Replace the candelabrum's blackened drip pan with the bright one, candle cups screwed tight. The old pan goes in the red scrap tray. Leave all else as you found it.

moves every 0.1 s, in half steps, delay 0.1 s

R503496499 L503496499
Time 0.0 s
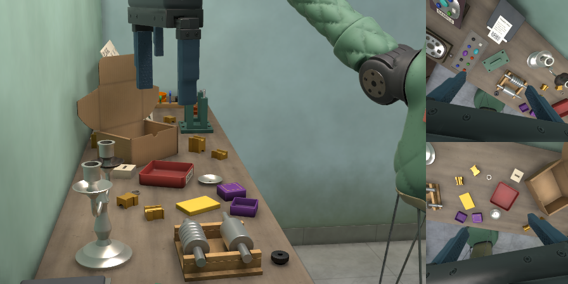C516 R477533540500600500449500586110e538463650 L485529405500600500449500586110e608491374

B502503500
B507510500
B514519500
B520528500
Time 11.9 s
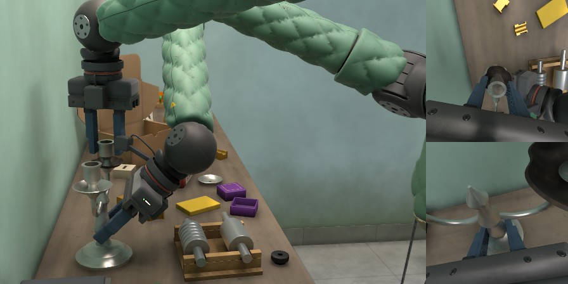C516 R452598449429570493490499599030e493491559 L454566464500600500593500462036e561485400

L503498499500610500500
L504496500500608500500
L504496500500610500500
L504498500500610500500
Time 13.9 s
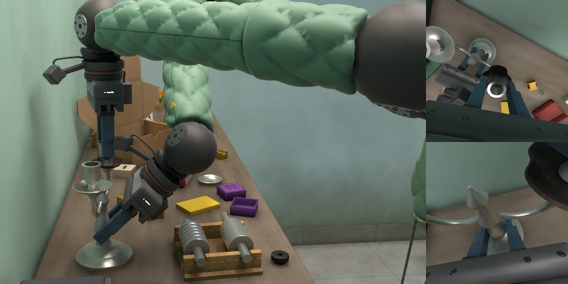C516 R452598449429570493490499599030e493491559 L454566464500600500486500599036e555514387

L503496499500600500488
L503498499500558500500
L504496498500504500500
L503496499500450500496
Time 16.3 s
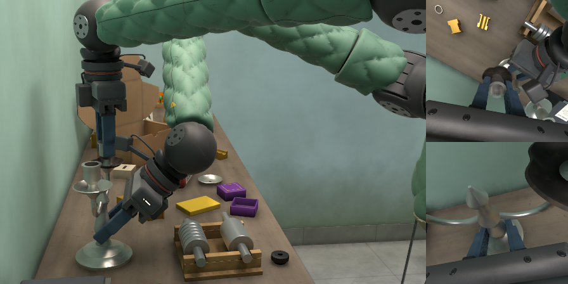C516 R452598449429570493490499599030e493491559 L454566464500600500562500421026e560490396

L503496499500390500500e496482535
L503496499500390500500
L503496499500392500500
L503496499500392500500
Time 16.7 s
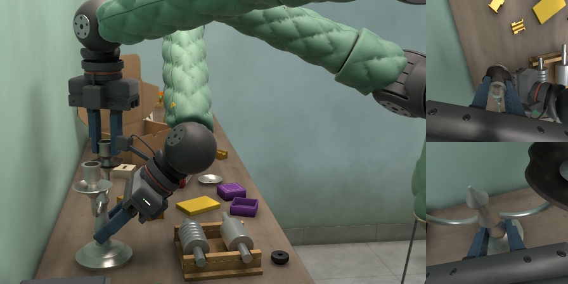C516 R452598449429570493490499599030e493491559 L454566464500600501600500493026e562483401

L503496499500390500500
L503496499500392500500
L503496499498398499500
L503496499498438499500
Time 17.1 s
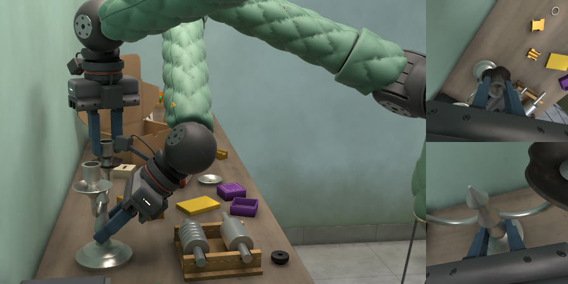C516 R452598449429570493490499599030e493491559 L454566464500600501573500568026e564476408

L503496499500480500500
L504496498500496500500
hold
hold
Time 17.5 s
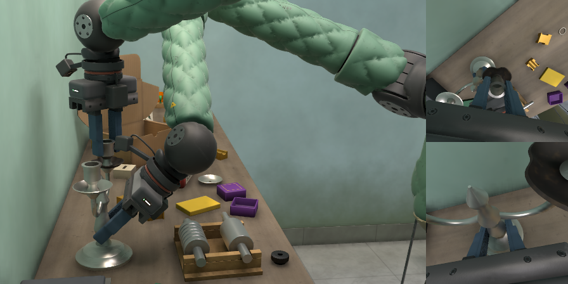C516 R452598449429570493490499599030e493491559 L454566464500600500566500575026e564475409

L503496499500506500510
L503496499500520500500
L503496499500556500500e482536492
L504496500500590500500
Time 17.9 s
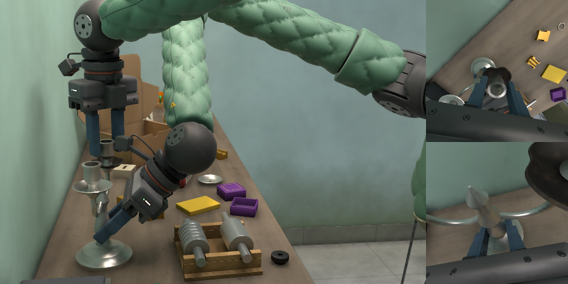C516 R452598449429570493490499599030e493491559 L454566464500600500580500560036e564476407

L504496500500606500500
L504498498500608500500
L504498498500610500500
L504498500500608500500
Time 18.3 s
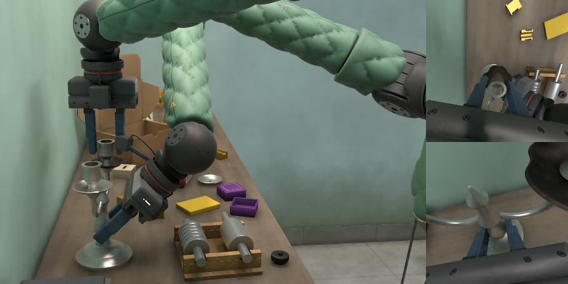C516 R452598449429570493490499599030e493491559 L454566464500600500598500482036e562484400

L503496502500608500500
L503496499500610500500e481548489
L504498498500608500500
L503496499502608501500
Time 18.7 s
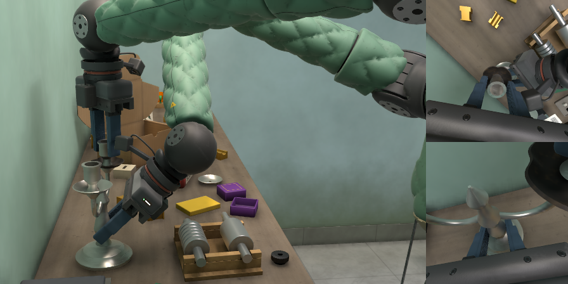C516 R452598449429570493490499599030e493491559 L454566464501600500553499415036e560491395

L503498499502610501500
L503496499500608500500
L504496500500610500500
L504496500500610500500e486540501
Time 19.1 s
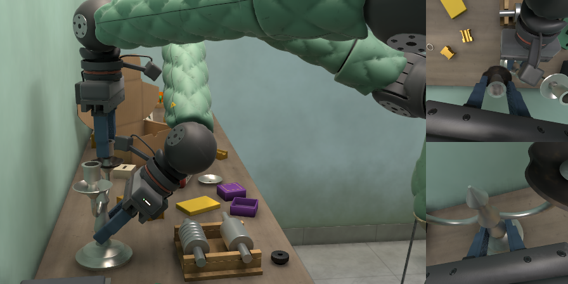C516 R452598449429570493490499599030e493491559 L454566464501600500472500404036e558499391

L503498499500608500500
L503496499500610500500
L503498499502608501500
L503496499502612501500
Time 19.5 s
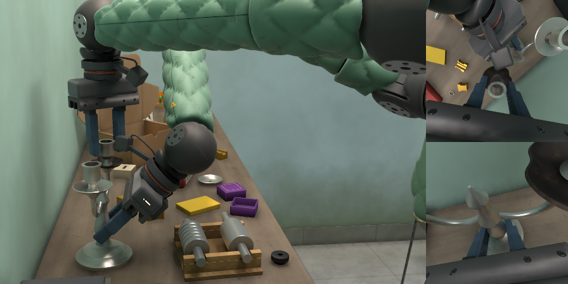C516 R452598449429570493490499599030e493491559 L454566464500600500410500456036e557504389

L504498500500610500500e487532506
L504498500500610500500
L503496499500610500500
L503498499500610500500
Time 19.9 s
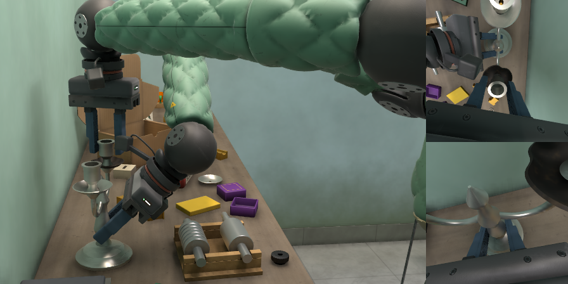C516 R452598449429570493490499599030e493491559 L454566464500600500407500538036e556509388

L503496499500608500500
L503496499500608500500
L503496499500610500500
L503496499500608500500e492522509
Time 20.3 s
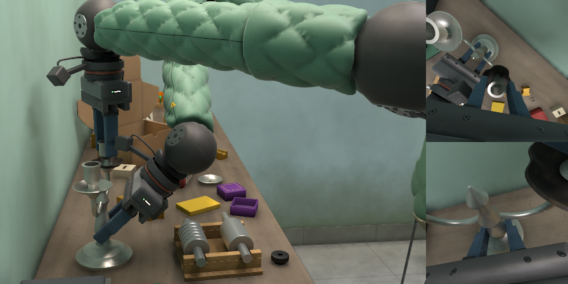C516 R452598449429570493490499599030e493491559 L454566464500600500466500594036e555514387

L504496500500610500500
L504496500500600500487
L503498499500556500500
L503498499500504500500
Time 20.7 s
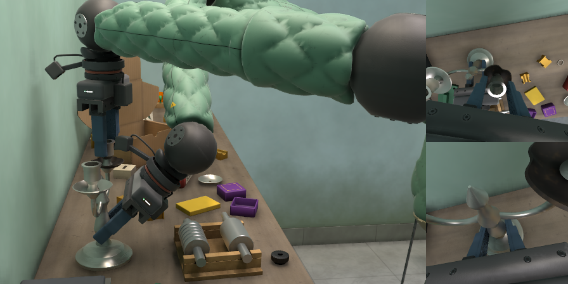C516 R452598449429570493490499599030e493491559 L454566464500600500531500595026e555516386

L503496499500450500500
L503496499500410500500
L503496499500394500496
L503496499500390500500
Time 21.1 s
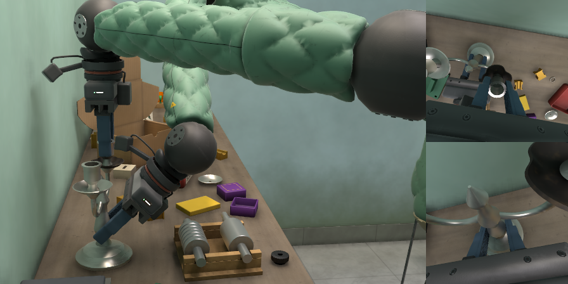C516 R452598449429570493490499599030e493491559 L454566464500600500475500597026e555514387

L503496499500390500500e497488517
L503496499500390500500
L503496499500388500500
L504496498500388500500
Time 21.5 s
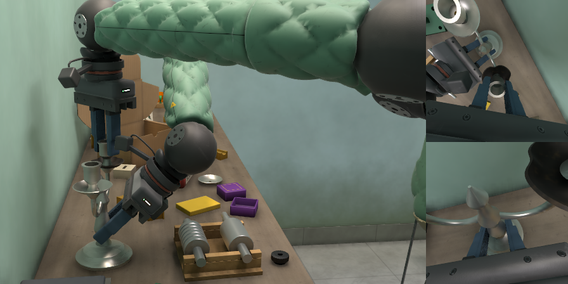C516 R452598449429570493490499599030e493491559 L454566464500600500411500545026e556509388

L504496498500392500500
L504496498500394500500
L504496498500390500500
L504496498498390499500e496486523
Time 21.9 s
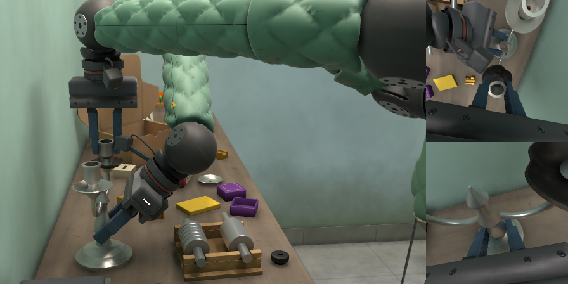C516 R452598449429570493490499599030e493491559 L454566464500600500406500466026e557505389

L504496498498388499500
L505496499498390499500
L505496499498392499500
L505496499500390500500
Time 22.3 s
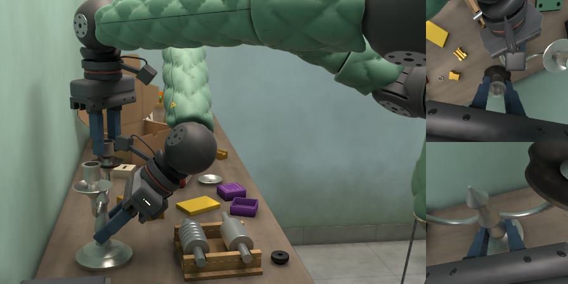C516 R452598449428570493490499599030e493491559 L454566464500600500464500407026e558499391

L505496499500392500500e496484528
L504496500498392499500
L504496500500388500500
L504496500500390500500
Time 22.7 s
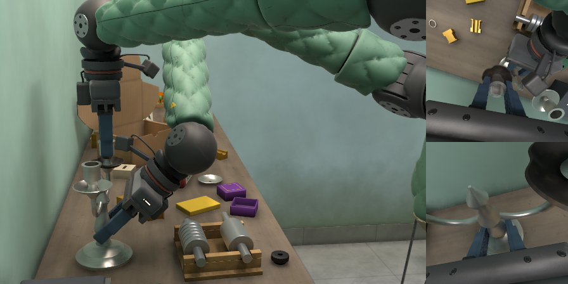C516 R452598449428570493490499600030e493491559 L454566464500600500545500411026e560492394

L504496500501392498500
L504496500500390500500e497484533
L504496500500392500500
L504496500500392500500
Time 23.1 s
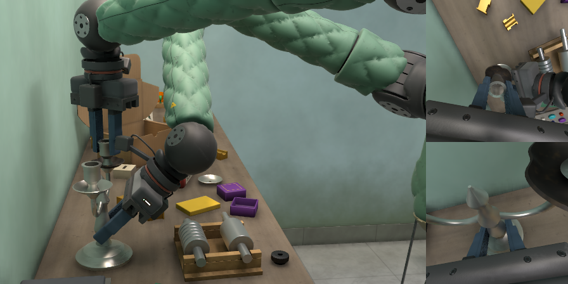C516 R452598449428570493490499600030e493491559 L454566464500600500596500473026e562485399

L503496499500392500500
L503494499500388500500
L503492499500392500500e497482545
L503492499500400500500
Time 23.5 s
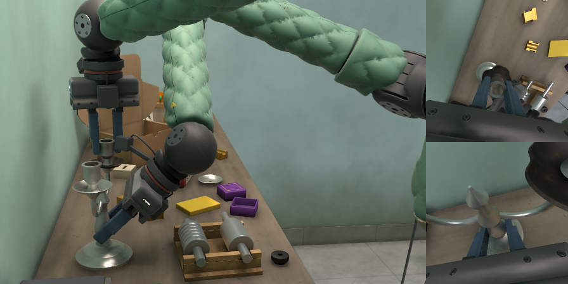C516 R452598449429570493490499600030e493491559 L454566464500600500584500554026e564477406

L503492499500438500500
hold
hold
L503492499500500500500
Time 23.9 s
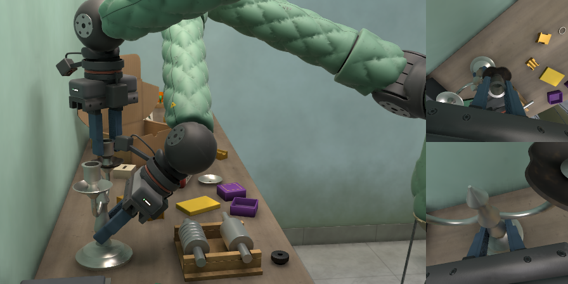C516 R452598449429570493490499599030e493491559 L454566464500600500566500575026e565475409

L503492499500500500510
L503492499500506500500
L504496500500518500500
L504500500500554500500
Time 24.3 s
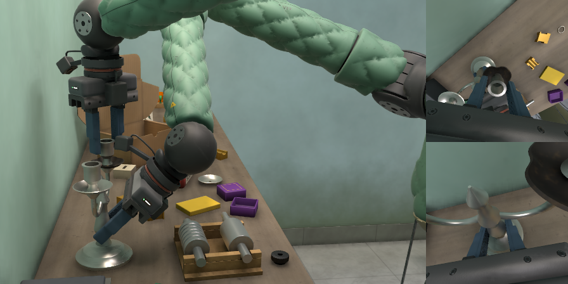C516 R452598449429570493490499599030e493491559 L454565464500600500571500570036e564475408

L503500499500590500500
L504498498500606500500
L504498498500608500500
L503496499500608500500
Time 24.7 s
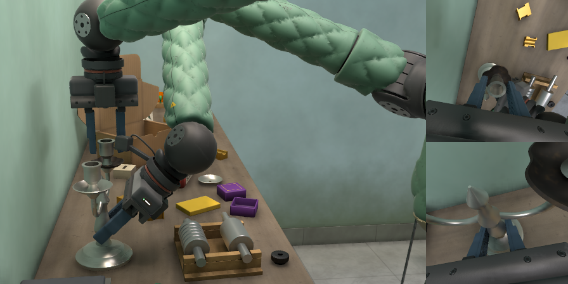C516 R452598449429570493490499599030e493491559 L454566464500600500600500503036e562483401

L503498502500610500500
L504498500500610500500
L504496498500608500500e481548489
L503496499500610500500
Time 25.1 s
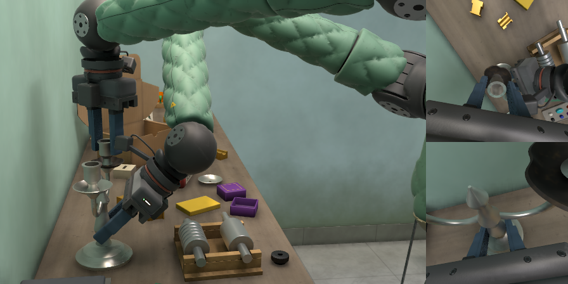C516 R452598449429570493490499599030e493491559 L454566464501600500569499427036e560490396

L504498500500608500500
L503498499502606501500
L503498499502610501500
L503496499500612500500e484542500
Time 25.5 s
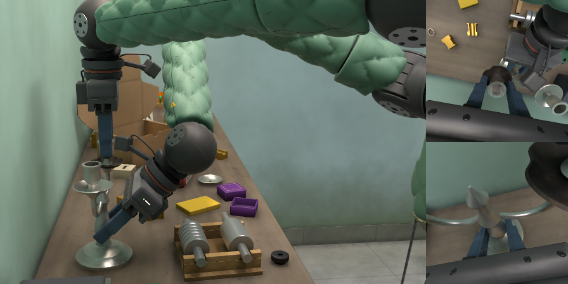C516 R452598449429570493490499599030e493491559 L454566464500600500492500400036e558498392

L504498500500608500500
L504496500500610500500
L504498498500608500500
L503496499500608500500
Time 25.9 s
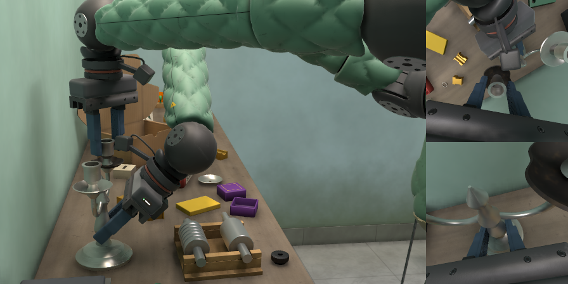C516 R452598449429570493490499599030e493491559 L454566464500600500421500438036e557503389

L503498499500610500500e487534506
L503498499500608500500
L502496501500608500500
L504496500500608500500
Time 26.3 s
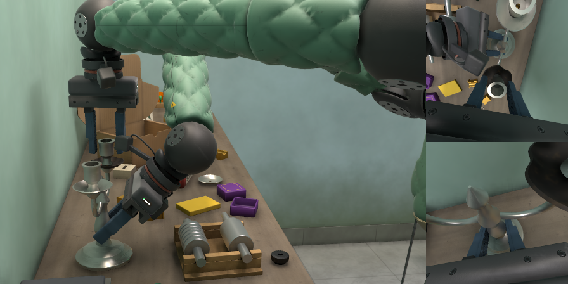C516 R452598449429570493490499599030e493491559 L454566464500600499402500518036e556508388

L504498500500610500500
L503496499500610500500
L503496499500610500500
L503498499500610500500e491526508
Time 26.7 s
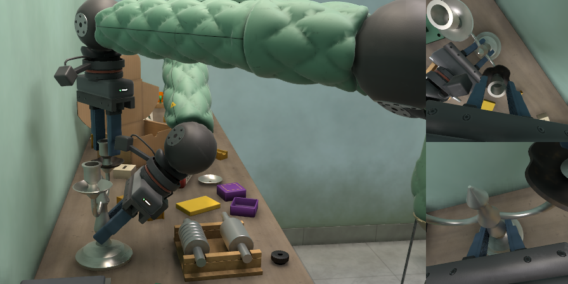C516 R452598449429570493490499599030e493491559 L454566464500600500447500585036e555513387

L503498499500610500500
L503496499500610500500
L503496499500600500487
L504498498500556500500
